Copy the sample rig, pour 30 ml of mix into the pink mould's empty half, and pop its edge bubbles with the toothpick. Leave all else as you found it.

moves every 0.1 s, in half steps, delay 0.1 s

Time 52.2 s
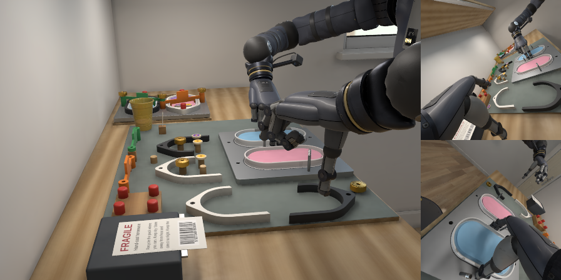C519 R534581490499600501511501401096t515488622i523600626m507600625r490543556l478542551e558530586 L528554382477591534552541425096t515512623i523395624m506394625r490461568l479461560e627521349

R500446503m500501500r500500501e494470505 L455526534494464487500t500488501i500513500m500512500
R498436510i500502499m500505500r500499502l500500503 L440536547491452481500t500487500i500511500m500512500
R493440522500508500500i500503499r500498506l501498505 L431540552490444479500t500487500i500512500m500512500
R484458543500522500500i500504499r500499504l501497506 L427538553490444479500t500487500i500512500m500512500
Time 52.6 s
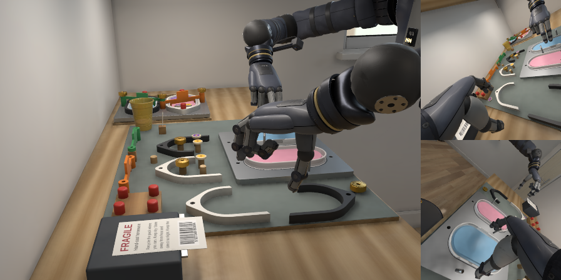C519 R533569491499600500510501401096t515489623i523601626m507603625r490542557l478542552e557525588 L517560389480595523575530441069t515496624i524414625m506410625r490460566l479461559e623523350

R477474565500534500500r500497504l501499503 L427538553490444479500t500488500i500512500m500512500
R471482583499544498500r500498503l500500502 L425540554489440481500t500489500i500505500m500512500
R467484597499548498500r500499503l500500502 L422540554489438481500t500492500i500505500m500505500
R466484604500550500500 L424540553489440481500t500498500m500505500
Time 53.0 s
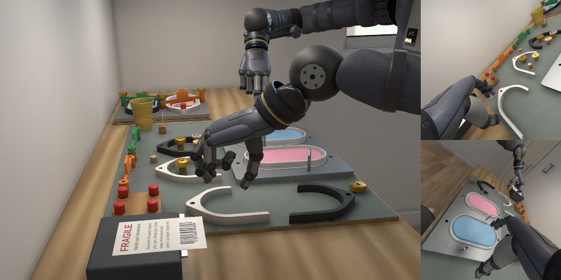C519 R528564506499600500483500402096t515489623i524604625m507604625r490539563l478540557e565520598 L502569400489599509596513476040t515481624i524426625m506426625r490460566l479461559e607528356

R463484604500552500500r500500502e567470559 L431536546489446481500t500501500i500501500m501500500
R464484602500552500500r500500502l501500501 L451526532491462487500t500492498i499505499m500506498r500500499
R464484602500550500500r500501501 L473514518493478492500t500498500i500501500m500501500r500499500
R466484601500550500500r500501501 L491506505497490497500t500492499i500504499m500504499r500500499
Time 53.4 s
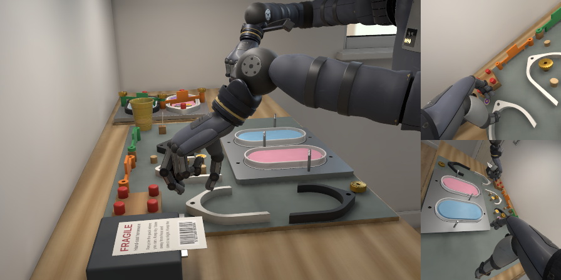C519 R520560529500600500447500415096t515489623i524604625m507604625r490539565l479540559e579515611 L490576408499600501600501509031t515476624i523430625m506430624r490460566l479461559e586534369

R466484601500550500500 Lt500502501i500498501m500499501r500500501
R464484602500550500500l500499500
R464484600502550499500 Lm500498501
R466486593502548499500 Lt500502500
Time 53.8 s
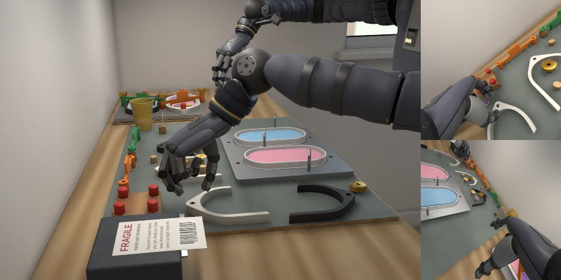C519 R513557551500600499419499441096t515489623i524604625m507604625r490540566l479539559e591512618 L489576409500600500599500511032t515476624i523429626m506429625r490460566l479461559e584535371

R473488579501540502500
R482492553501526502500
R493496525500512500500
R497498508
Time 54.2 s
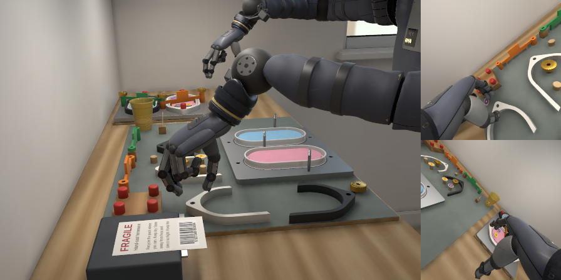C519 R508555565500600500407500463096t515489623i524604625m507604625r490540566l479539559e596510620 L489576409500600500599500511034t515478624i523429626m506429626r490460566l479461559e584535371

hold
hold
L500502500
L500518500
L501534502
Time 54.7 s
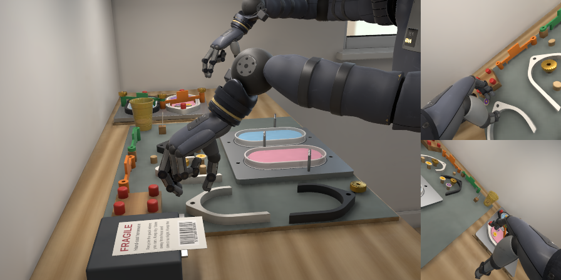C519 R508555566500600500407500464096t515489623i524604625m507604625r490540566l479539559e597510620 L489576408500600500599500511034t515478624i523429626m506429626r490460566l479461559e584535371

L500542500
L500536497
L502522499
hold
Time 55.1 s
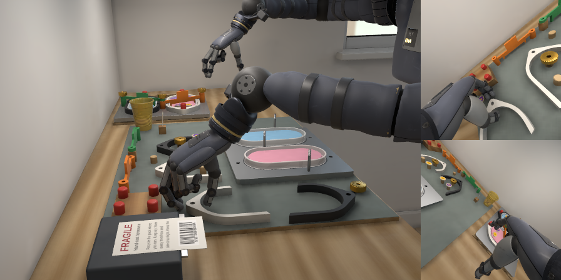C519 R508555566500600500407500464096t515489623i524604625m507604625r490540566l479539559e597510620 L489584408500600500599500511034t515478624i523429626m506429626r490460566l479461559e585538372

hold
Lt500496500i500506500m500505500
Lt500495500i500507500
Lt500495500i500507499m500506500
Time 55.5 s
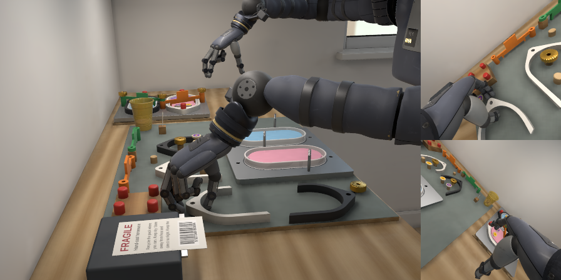C519 R508555566500600500407500464096t515489623i524604625m507604625r490540566l479539559e597510620 L489585408500600500599500511030t515476624i523431626m506431626r490460566l479461559e585538372

Lt500496500i500508499m500506500
Lt500496500i500506500m500506500
Lt500496500i500505500m500506500
Lt500496499i500502499m500502499r500500499
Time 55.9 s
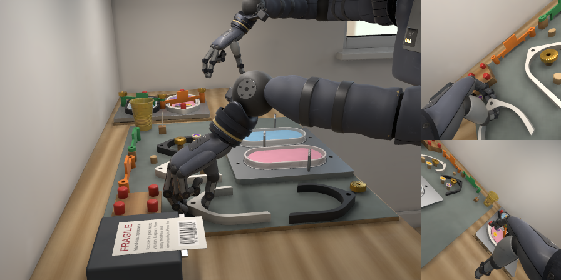C519 R508555566500600500407500464096t515489623i524604625m507604625r490540566l479539559e597510620 L489585408500600500599500511020t515472625i524438626m506437626r490460566l479461559e585538372

L501502502t501488497i499505498m500505497r500500497l500500499
Lt502480493i499508496m500509495l500500497
Lt502479493i498510497m499510496r500500497
Lt502478493i498511497m499511496r500500497l501500498
Lt502482494i498509497m499509496r500500497l501499498
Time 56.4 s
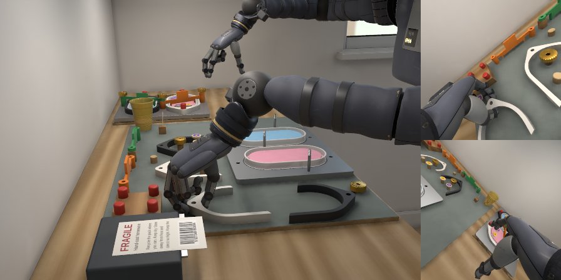C519 R508555566500600500407500464096t515489623i524604625m507604625r490540566l479539559e597510620 L490585408500600500599500511017t515470624i524439625m506438625r490460563l479460557e585538372

Lt502482495r500500497l501499498
Li499509497r500500497l500500498
Lt502481494l500500498
L500496500i499510497r500499497l500500498
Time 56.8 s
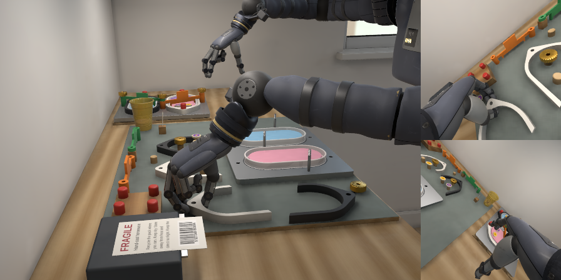C519 R508555566500600500407500464096t515489623i524604625m507604625r490540566l479539559e597510620 L489585409500600500599500511017t515470624i523439625m506438625r490460560l479460554e585538372

L500472500
L500442500t502480493m500509496l500499498
L500420500r499499499e492466491
L501416504t502479493m500510496e491464492
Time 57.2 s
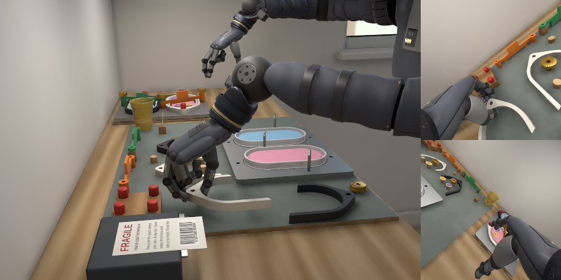C519 R508555566500600500407500464096t515489623i524604625m507604625r490540566l479539559e597510620 L489577409500600500599500511016t515470624i524439625m506438625r490459557l479459552e585536372

L506428519i498511496r499499499e487470498
L513448536
L521472561
L528490579
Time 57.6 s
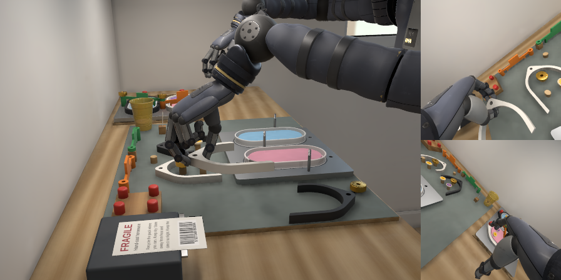C519 R508555566500600500407500464096t515489623i524604625m507604625r490540566l479539559e597510620 L491563414499600500599500511016t515470624i524439625m506438625r490458556l478459551e582530371

L532500592
L533500596
L535500599
L534500597e469506540
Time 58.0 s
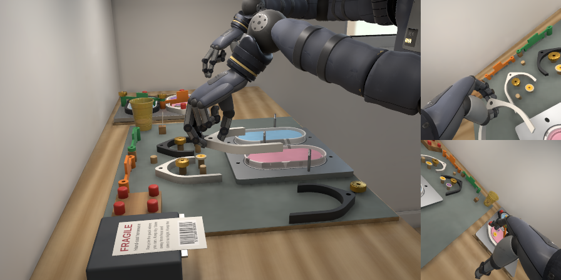C519 R508555566500600500407500464096t515489623i524604625m507604625r490540566l479539559e597510620 L498563434499600500599501511016t515470624i524439625m506438625r490458556l478459551e577532377

L531506587
L525512571
L516532547
L508548525
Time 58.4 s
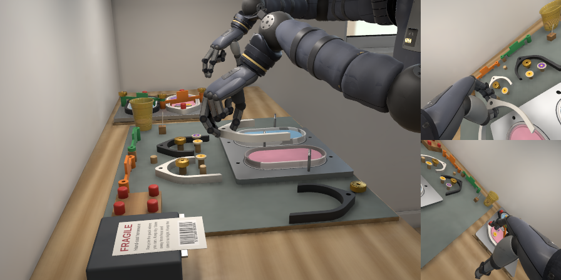C519 R508555566500600500407500464096t515489623i524604625m507604625r490540566l479539559e597510620 L504565451499600500599501511016t515470624i524439625m506438625r490458556l478459551e572535386

L505552509
L501542502
L502526499
hold
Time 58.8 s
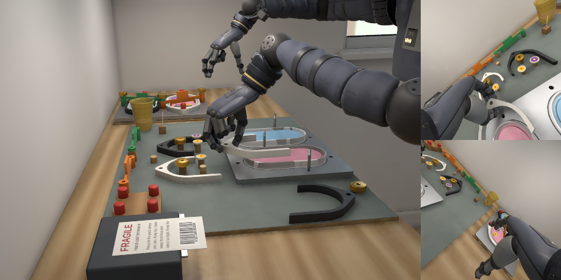C519 R508555566500600500407500464096t515489623i524604625m507604625r490540566l479539559e597510620 L505575453500600500599500511016t515470624i524439625m506438625r490458556l478459551e573540388

hold
hold
hold
L499512498500502500500
L497524497503504500500
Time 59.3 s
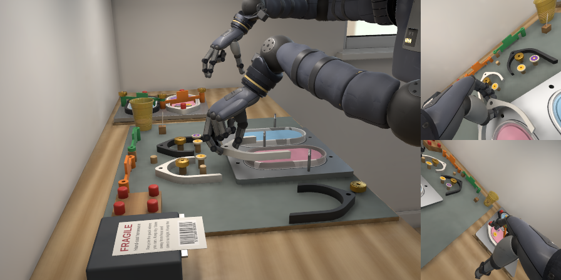C519 R508555566500600500407500464096t515489623i524604625m507604625r490540566l479539559e597510620 L505575453500600500599500511016t515470624i524439625m506438625r490458556l478459551e573540388

L500530497
L502526499500502500500
L501516502
hold
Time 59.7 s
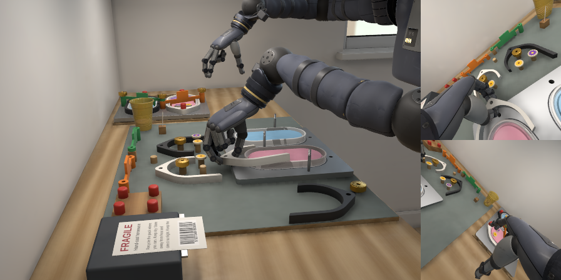C519 R508554566500600500407500464096t515489623i524604625m507604625r490540566l479539559e597510620 L505581453500600501600500509016t515469624i524439625m506438625r490458556l478459551e575543387

hold
L500500500
Lt502485495i498509497m500508497r500499500
Lt501495499i499503499m500503499
L499500498t500501500i500499500m500499500r500501500
Lt500502500i500498500m500498500r500501500
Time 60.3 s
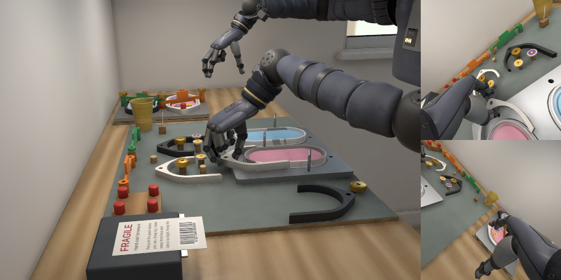C519 R508555566500600500407500464096t515489623i524604625m507604625r490540566l479539559e597510620 L505581453500600501600500509017t515470624i524439625m506438626r490458556l478459551e575543387

Lt500503500i500497500m500497500
Lt500503500i500496500m500496500
Lt500507500i500492500m500493500r500501504l500500503
Lt500508500l500501503
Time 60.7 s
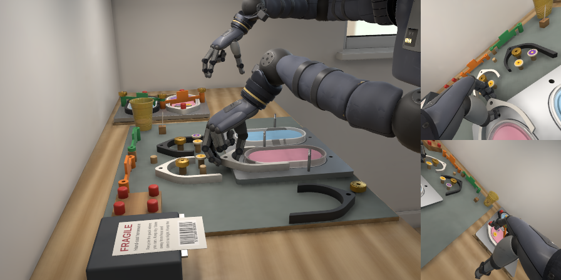C519 R508555566500600500407500464096t515489623i524604625m507604625r490540566l479539559e597510620 L505581453500600501600500509024t515473624i524435625m506434626r490459556l478459551e575543387

Lt500503500r500501507l501502506
hold
Lr500500504l500500503
Lr500500502l500500502
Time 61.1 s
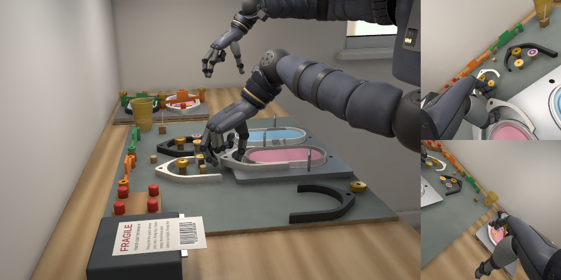C519 R508555566500600500407500464096t515489623i524604625m507604625r490540566l479539559e597510620 L505582453500600501600500509035t515478624i524429625m506429626r490460563l479461557e575543387

L500500500500500497500r500500502l500500502
L497498500501498483500
L494494500504498470500e474476519
L496492501504498468500
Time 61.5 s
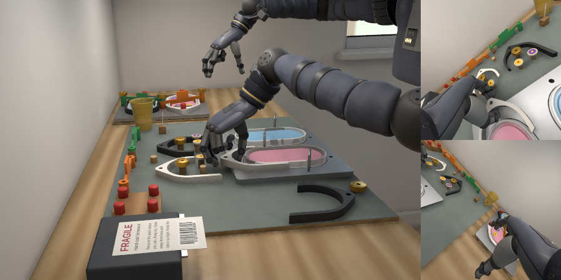C519 R508554566500600500407500464096t515489623i524604625m507604625r490540566l479539559e597510620 L505581453505600501599495510034t515478624i524429625m506429626r490460566l478461559e574542388

L496494501502500472500
L497496500501500480500
L497496500501500486500
L499498498501498486500
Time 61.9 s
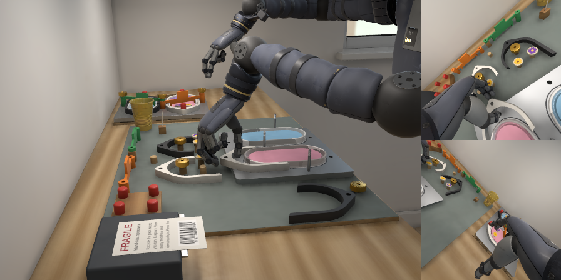C519 R508555566500600500407500464096t515489623i524604625m507604625r490540566l479539559e597510620 L505580453525597503596475510034t515478624i524429625m506429626r490460566l478461559e569538393

L499498498501498486500
L499500498501500486500
L500500500500500487500
L510498502501500492500
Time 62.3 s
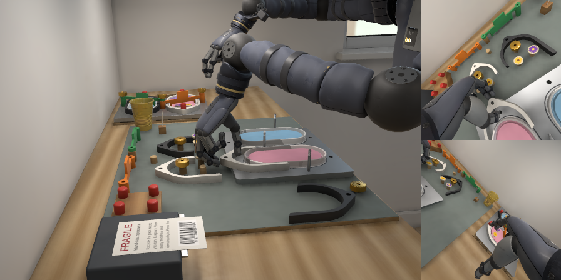C519 R508555566500600500407500464096t515489623i524604625m507604625r490540566l479539559e597510620 L505580453535593504593464510034t515478624i524429625m506429626r490460566l478461559e567537396

L518496503
L523498502
L525500502
L525500502
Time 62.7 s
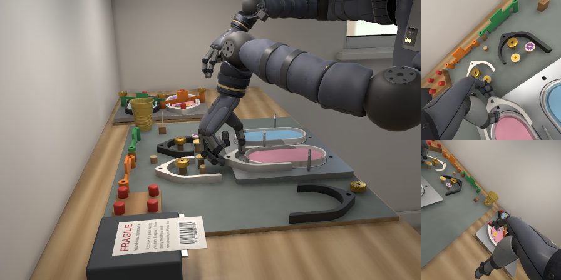C519 R508555566500600500407500464096t515489623i524604625m507604625r490540566l479539559e597510620 L508579453539592505592461510035t515478624i524429625m506428626r490460566l478461559e567537395

L523500502
hold
hold
hold
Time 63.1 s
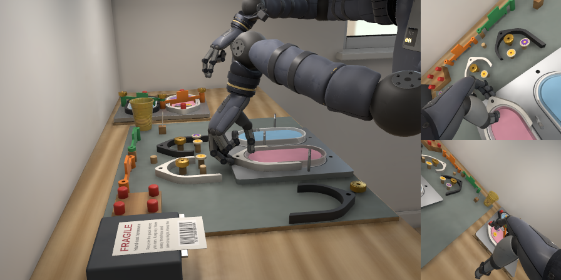C519 R508555566500600500407500464096t515489623i524604625m507604625r490540566l479539559e597510620 L512579454538592505592461510034t515478624i524429625m506429626r490460566l478461559e569538393

hold
hold
L497484500
L493470498t500496500i500504500m500505499
L496472495501506502500i500505500m500506499
